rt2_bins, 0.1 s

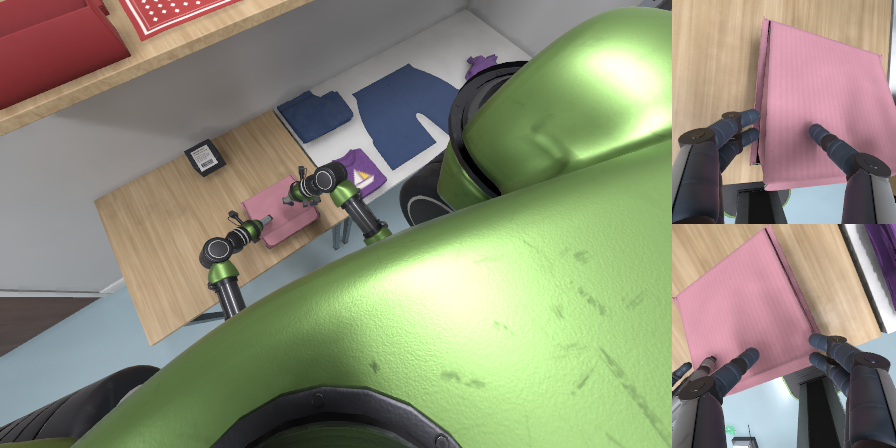R 418 -112 962, 22 7 -97, -36 -92 -15, 54, tips 0 -36 146, 12 35 147, -12 35 147. L 442 60 918, 39 -23 -89, 0 -97 25, 54, tips 0 36 145, 12 -35 147, -12 -35 147. Base. Camera 75 -29 1709, 26 -18 -95, -56 -83 0

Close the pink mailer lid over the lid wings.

0 125 131 128 130 132 118 146 128 128 128 128 128 128 128 128 128 128 128 128 128 128 128 145 128 128 128 128 128 128 128 128 128 128 128 128
